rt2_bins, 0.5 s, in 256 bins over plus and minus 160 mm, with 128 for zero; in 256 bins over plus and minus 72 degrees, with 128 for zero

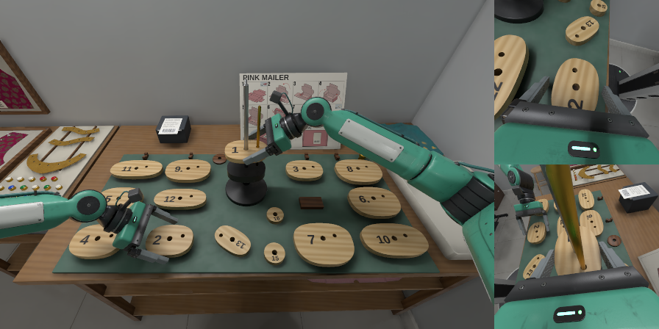R 621 -1 992, 1 82 -57, 100 0 1, 86. L 421 216 840, -1 -71 -70, -100 -4 5, 106. Base. Head 0 44. Camera 137 1 1397, 72 0 -70, 0 -100 0

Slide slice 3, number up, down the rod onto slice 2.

0 128 128 87 128 128 128 16 128 128 128 129 127 128 75 128 128 128 128 128
